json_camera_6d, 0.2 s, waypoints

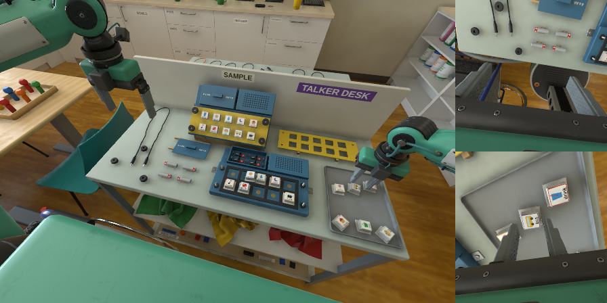R 430 96 593, -1 65 76, 88 36 -30, 36. L -250 -110 477, 0 65 76, 97 20 -17, 110. Base. Camera 569, 0 -65 -76
{"right": {"position": [0.430, 0.096, 0.593], "rotation": [0.467, -0.667, 0.580, 0.884, 0.356, -0.302], "gripper": 0.036}, "left": {"position": [-0.250, -0.110, 0.477], "rotation": [0.259, -0.733, 0.630, 0.966, 0.196, -0.169], "gripper": 0.110}, "base": [0.000, 0.000, 0.000]}

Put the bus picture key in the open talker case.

{"right": {"position": [0.430, 0.104, 0.602], "rotation": [0.467, -0.667, 0.580, 0.884, 0.356, -0.302], "gripper": 0.036}, "left": {"position": [-0.249, -0.110, 0.477], "rotation": [0.259, -0.733, 0.629, 0.966, 0.195, -0.170], "gripper": 0.110}, "base": [0.000, 0.000, 0.000]}
